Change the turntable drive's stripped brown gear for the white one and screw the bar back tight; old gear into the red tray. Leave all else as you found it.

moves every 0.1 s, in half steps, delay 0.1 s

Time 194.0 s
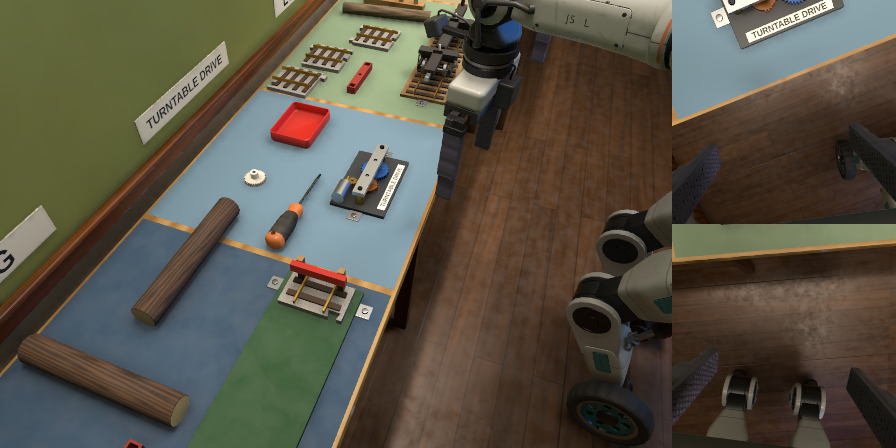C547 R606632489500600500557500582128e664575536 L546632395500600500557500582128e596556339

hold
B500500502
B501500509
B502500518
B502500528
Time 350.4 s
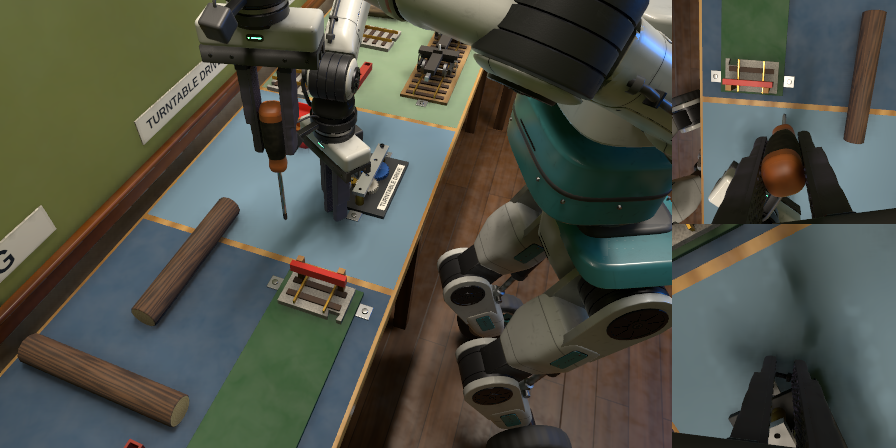C547 R496662402500600500444500583017e520557462 L478605376500600500401500516029e534541326

hold
hold
R480492513500504500500
R458488524500510500500
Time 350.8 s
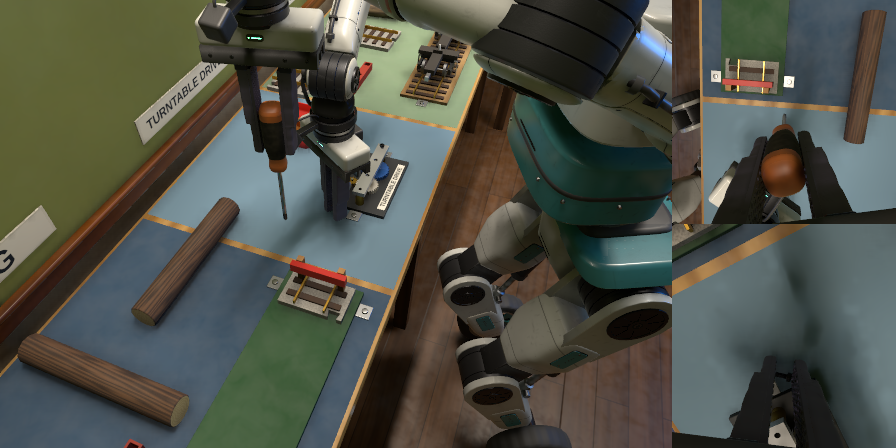C547 R494661403500600500445500584017e520557463 L478605376500600500401500516029e534541326

R443494534500516500500e497506515
R438504534500518500500e492522519
R454514525500512500500e490536523
R475522514
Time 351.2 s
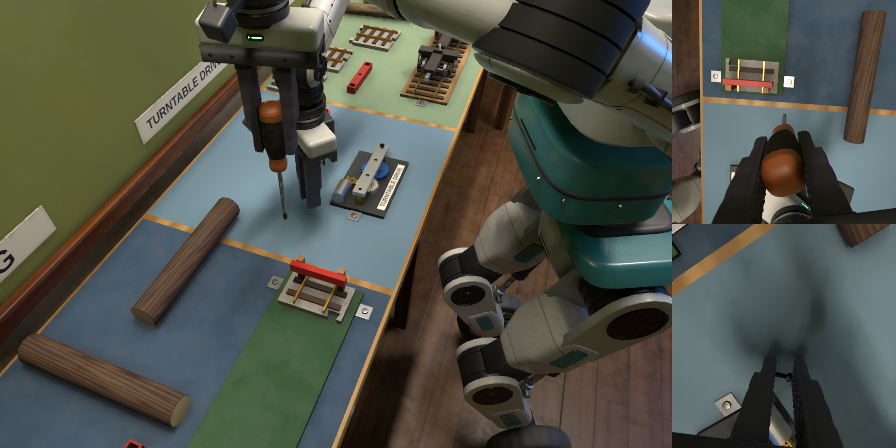C547 R483662409501600500455501589017e518562467 L478605376500600500401500516029e534541326

R490522507501502502500
R498516501
R500508500
hold
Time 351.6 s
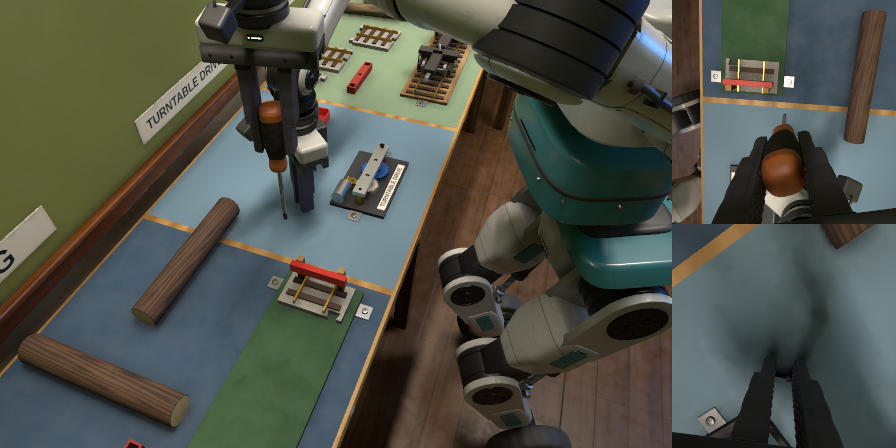C547 R482665410500600500456500590017e518564467 L478605376500600500401500516029e534541326

hold
hold
R500500500500500500510
R500500500500500500508
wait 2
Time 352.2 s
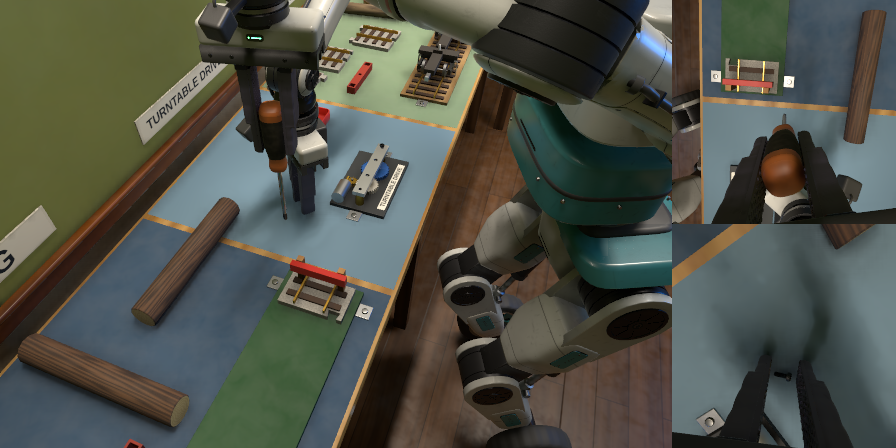C547 R482665410500600500456500590025e518564467 L478605376500600500401500516029e534541326

R500492500
R500480500
R502474499495510496500
R502478499486530491500
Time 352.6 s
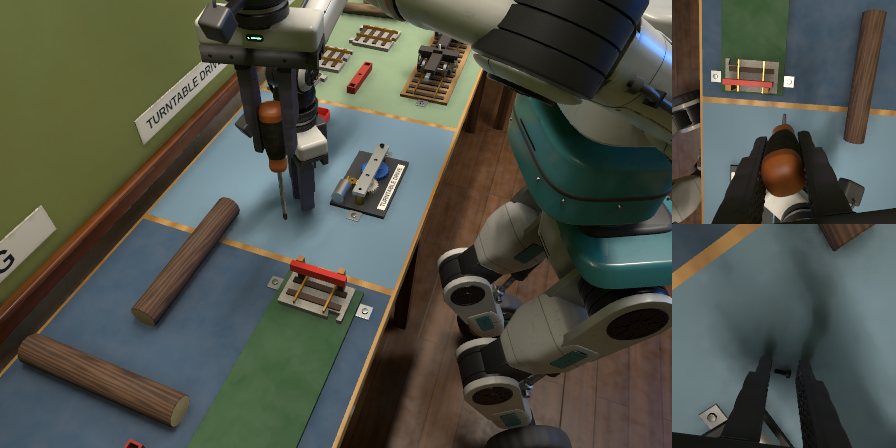C547 R482662410501600499458501591025e518563469 L478605376500600500401500516029e534541326

R502486499479544486500
R503496500477552483500e498512544
R503500500477554477500
R504502499478554474500
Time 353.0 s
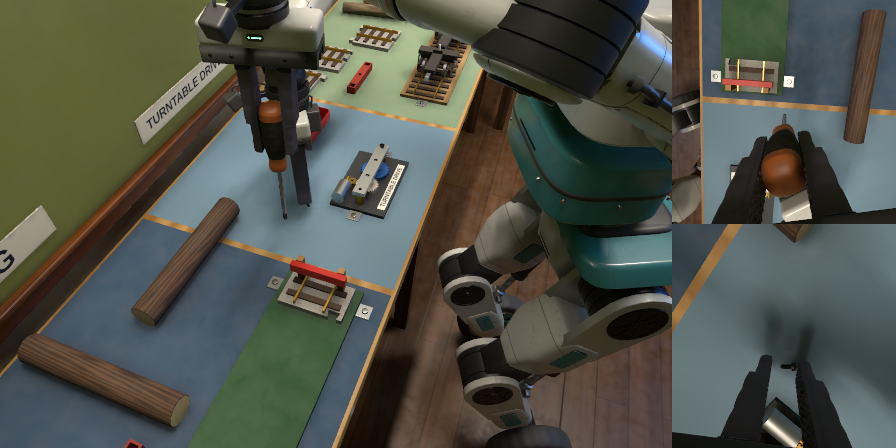C547 R482660410510598480496520598025e518565478 L478605376500600500401500516029e534541326

R502502499479552473500
R502500499480552470500
R502500499483550468500
R503498500485548464500
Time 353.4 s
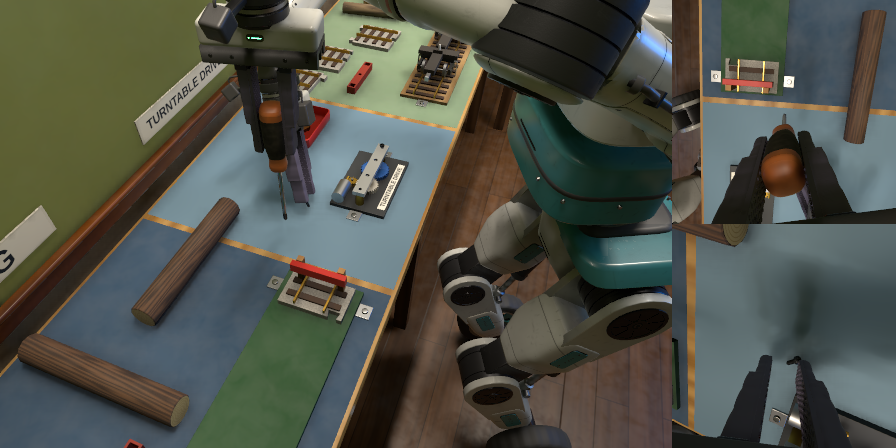C547 R483660410519590460539530587025e518573487 L478605376500600500401500516029e534541326

R503498500485546461500e505552534
R503498500485546461500
R501500502488544458500e509554526
R500498500489542456500e510564520
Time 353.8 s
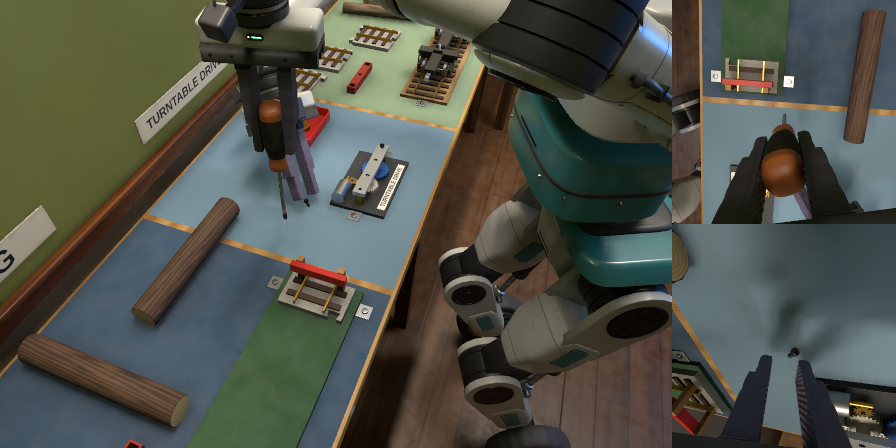C547 R483660410528577443574520564025e520584493 L478605376500600500401500516029e534541325

R501498502490536457500
R501496502492530463500e510550510
R503498500495520474500
hold
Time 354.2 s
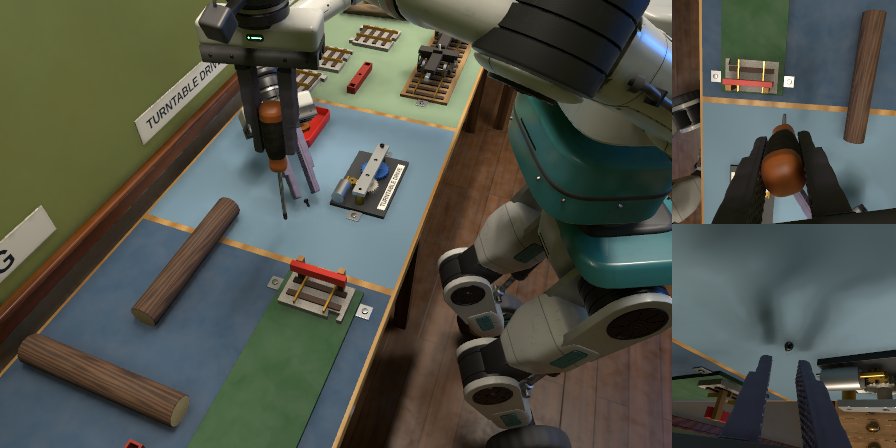C547 R483659410533565432590501544025e522595496 L478605376500600500401500516029e534541326

hold
R500500500500500500500
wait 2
R500510500500500500497
R500518500
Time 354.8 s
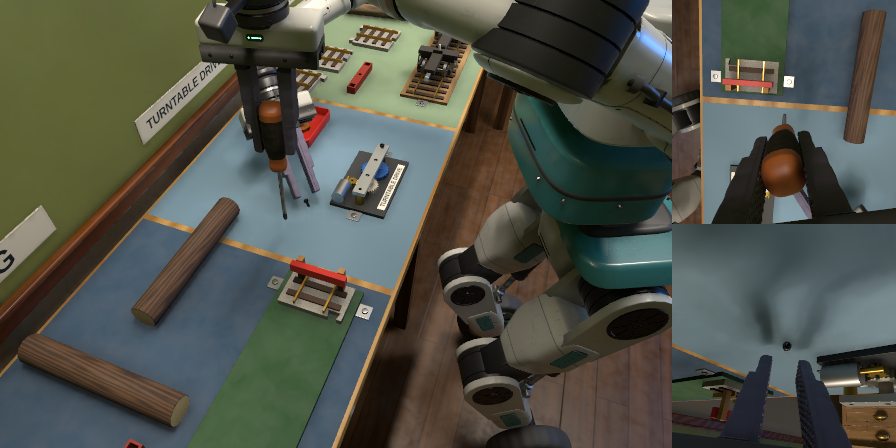C547 R483659410533564431590500544025e522595495 L478605376500600500401500516029e534541326

R498518501
R498514501
hold
hold
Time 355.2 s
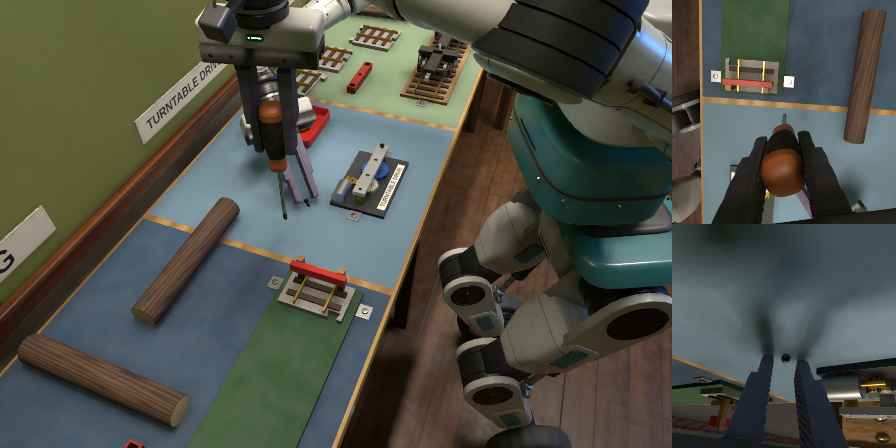C547 R483663410534564431590500544022e522597494 L478605376500600500401500516029e534541326

R500500500500500500485
hold
hold
hold
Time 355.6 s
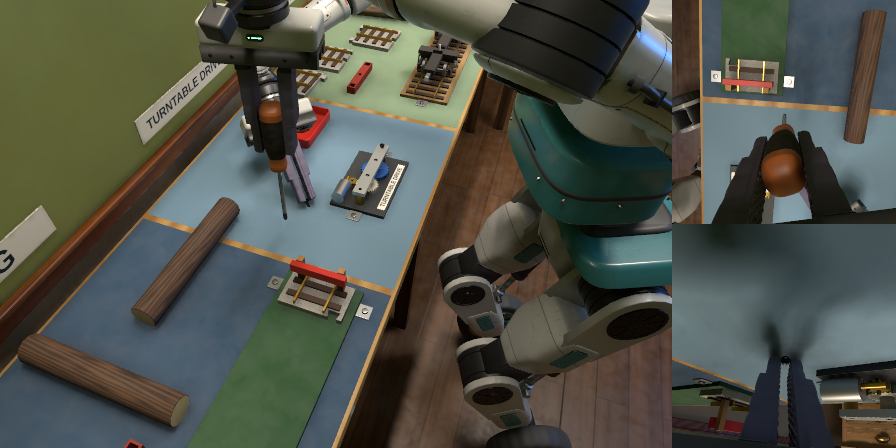C547 R483663410534564431590500544008e522597494 L478605376500600500401500516029e534541326

R500500500500500500497
R500500500500500500504
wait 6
R500492500504500502500
R500484500508500504500
R500478500513498508500
R500474500520498510500
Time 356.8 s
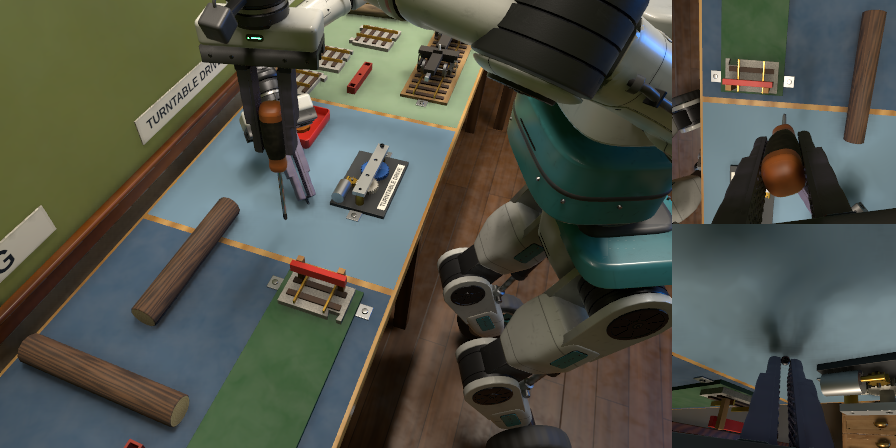C547 R483660410532569435590500544008e521593495 L478605376500600500401500516029e534541326

R500466497528500514500
R502464499529500515500
R500468500525500513500
R500476500520500510500
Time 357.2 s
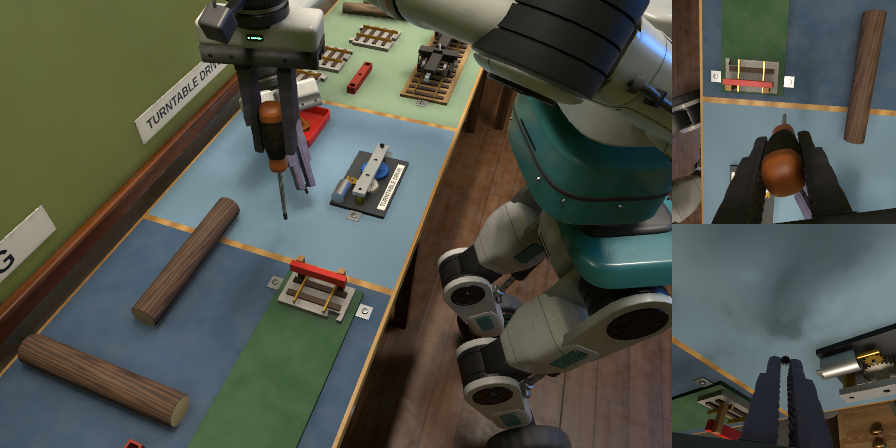C547 R483653410524584451590500544008e520580494 L478605376500600500401500516029e534541326

R500488500512500506500
hold
hold
hold
R507480500502496506500
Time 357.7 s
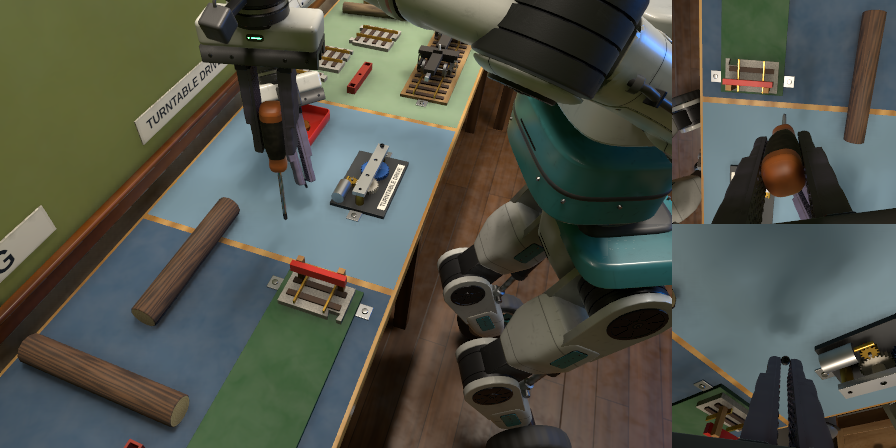C547 R483651410522587455590500544008e520577493 L478605376500600500401500516029e534541326

R514462499508492514500
R523472497517488525500e508440501
R533494497524482535500
R537504499526478538500
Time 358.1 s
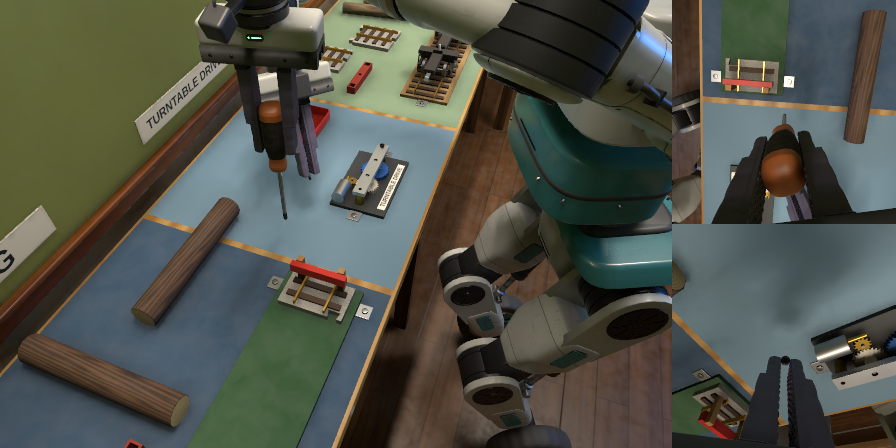C547 R487647410512593465586509551008e521566494 L478605376500600500401500516029e534541326

R537504499528476537500
R539502498531476534500
R539500498533478533500
R537500499533478530500
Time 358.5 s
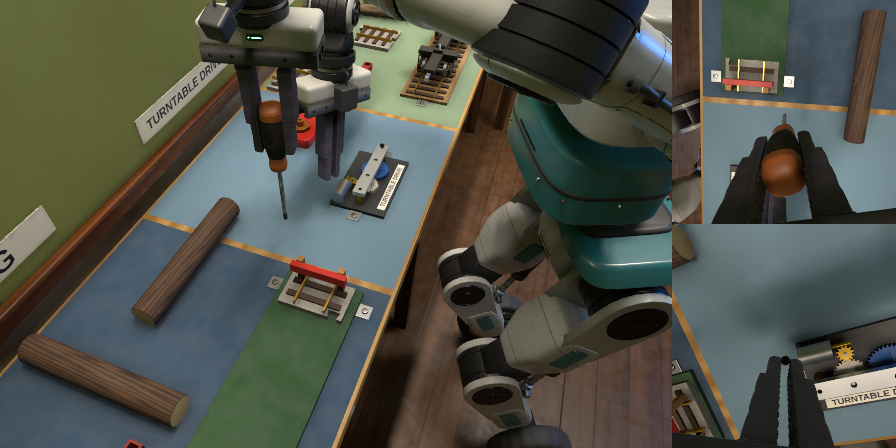C547 R495647409489598486571517568008e523552484 L478605376500600500401500516029e534541326

R537500499535478529500e513444412
R537498499536478528500
R537498499538478527500
R534508499536482521500
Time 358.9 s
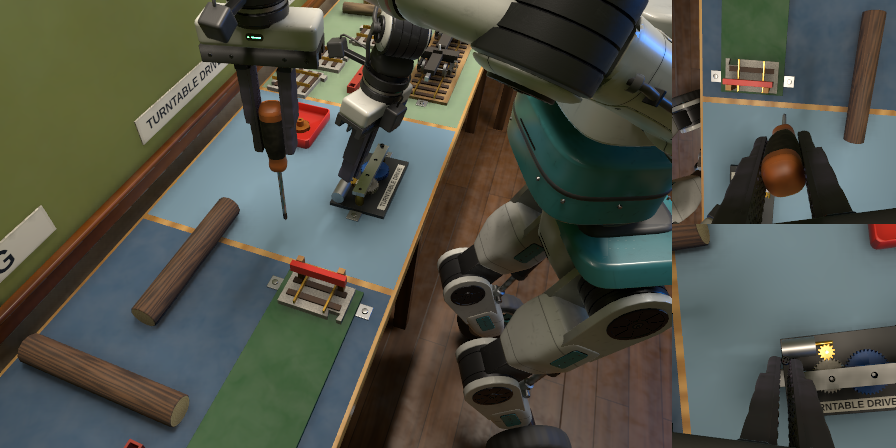C547 R504647409468594509555511583008e526542464 L478605376500600500401500516029e534541326

R529518498531486517500
R517524499517490509500
R507526500507496502500
R501518502
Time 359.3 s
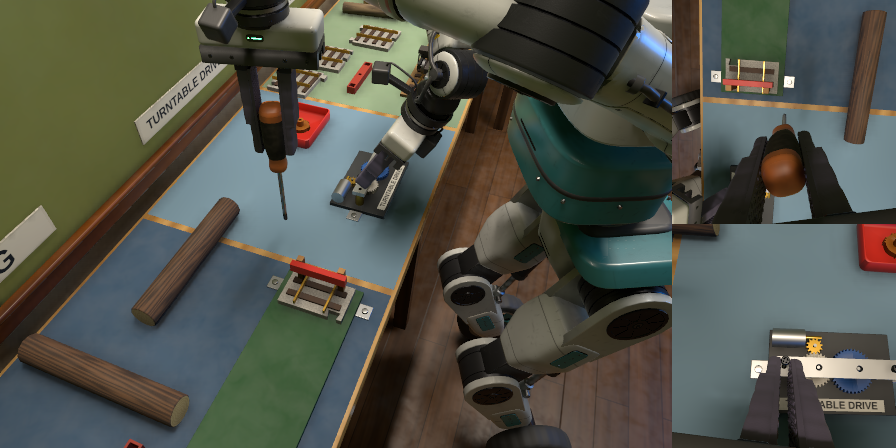C547 R509651409457587522546500589008e528544450 L478605376500600500401500516029e534541326

hold
hold
hold
R502504499
